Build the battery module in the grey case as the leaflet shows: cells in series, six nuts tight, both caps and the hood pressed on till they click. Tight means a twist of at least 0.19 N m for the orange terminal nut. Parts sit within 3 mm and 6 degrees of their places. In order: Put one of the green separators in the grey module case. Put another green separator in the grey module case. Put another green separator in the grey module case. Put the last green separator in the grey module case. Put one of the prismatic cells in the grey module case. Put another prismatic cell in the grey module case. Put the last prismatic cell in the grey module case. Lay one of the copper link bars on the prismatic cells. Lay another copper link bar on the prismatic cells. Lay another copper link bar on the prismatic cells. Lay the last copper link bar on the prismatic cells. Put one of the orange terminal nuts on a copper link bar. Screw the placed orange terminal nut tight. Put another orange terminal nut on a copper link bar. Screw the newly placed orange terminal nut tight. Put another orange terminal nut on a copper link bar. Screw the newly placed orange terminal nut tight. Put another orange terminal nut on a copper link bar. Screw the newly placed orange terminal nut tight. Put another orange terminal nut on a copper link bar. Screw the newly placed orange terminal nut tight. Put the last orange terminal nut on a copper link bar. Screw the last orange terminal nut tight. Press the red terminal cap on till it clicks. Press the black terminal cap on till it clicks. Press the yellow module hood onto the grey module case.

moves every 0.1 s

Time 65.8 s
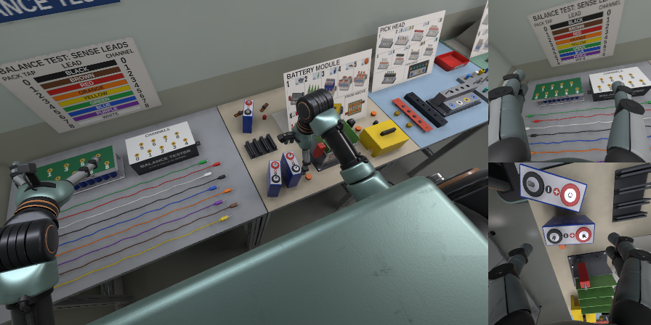C559 R546658350500600500474500597116t500433645i512565647m488565647e581619282 L388612313460537584591525532126t500575645i512426647m488426647e424624193

hold
R499505499
R499511499
R499518498
R499520498
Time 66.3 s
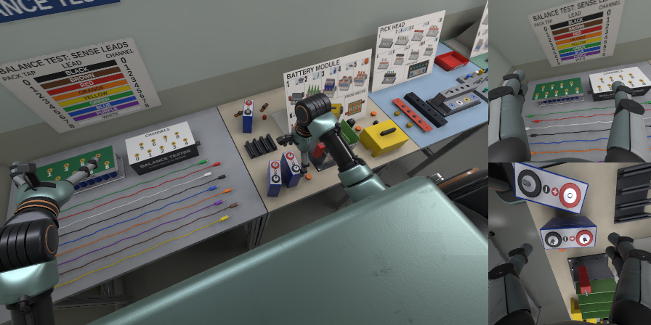C559 R545663350500600500474500597116t500433645i512565647m488565647e580620280 L388612313460537584591525532126t500575645i512426647m488426647e425624193

R499521498500499501500
R500518499t500505500i500497499m500497499
R501513499500500500500t500506500i500496499
R500509499i500495500m500496500
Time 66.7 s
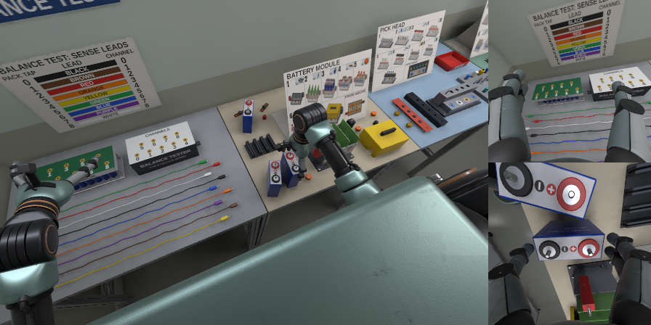C559 R545671350500600500473500596109t500437645i512563646m488563647e578621278 L388612313460537584591525532126t500575645i512426647m488426647e425624193

R500505499t500503500i500494500m500495500
Ri500494500m500495500
Rt500502500i500494500m500495500
Rt500502500i500494500m500495500
